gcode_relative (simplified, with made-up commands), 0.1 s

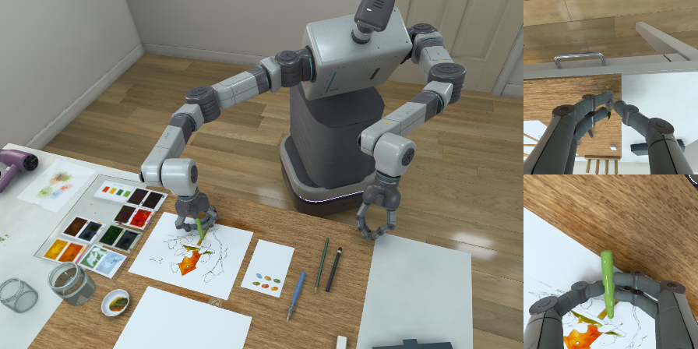R 643 -672 0, 0 0 -100, -11 99 0, 7, tips 0 -15 129, 12 10 130, -12 9 130. L 818 -216 33, 32 -28 -90, 66 76 0, 6, tips 0 13 145, 12 -10 147, -12 -10 147. Camera 1287 -560 873, -67 10 -74, 23 97 -8

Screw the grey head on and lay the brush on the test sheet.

T1 G91 G1 X0.0 Y0.0 Z0.0 A0.0 B0.0 C0.0 S0.0
T2 G91 G1 X0.1 Y0.1 Z-2.4 A0.0 B0.0 C0.0 S0.0
T2 M100 (thumb) 0.0 1.0 0.5
